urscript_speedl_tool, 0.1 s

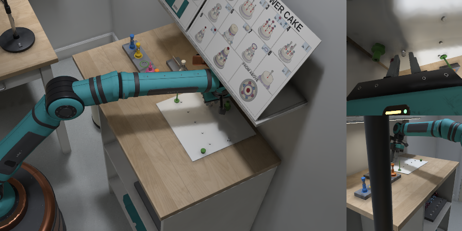R 210 1381 1135, -11 94 33, -95 0 -32, 25. Camera 1415, 3 79 61, 100 -4 0

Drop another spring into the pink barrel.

speedl(in_tool([0.008, 0.000, 0.018, 0.00, 0.00, 0.00]), a=5)
rq_move(196)
